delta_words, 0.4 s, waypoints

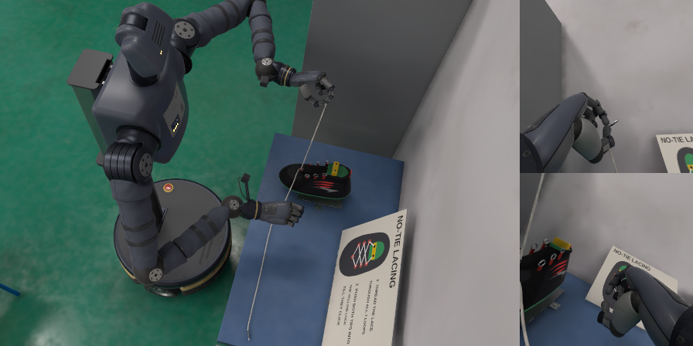R 175 1519 694, 67 74 8, 74 -65 -17, 4, tips 17 33 106, 18 61 108, 6 44 74, -10 40 66, -21 39 59. L 251 1229 926, 62 46 -63, -67 73 -14, 0, tips 18 -36 106, 20 -51 108, 6 -45 63, -10 -43 56, -22 -42 51. Base. Camera 1637, 3 87 49, 100 -4 0

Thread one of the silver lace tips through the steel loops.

R right 9 down 13 near 2 tipnear 3 ccw 1 tipright 7 open 1t500500500i500500500m500500500r500500500l500500499 L right 22 up 67 away 45 tipaway 6 ccw 1 tipright 3t501495498i501505497m500500500r500500500l500500500 B500500500
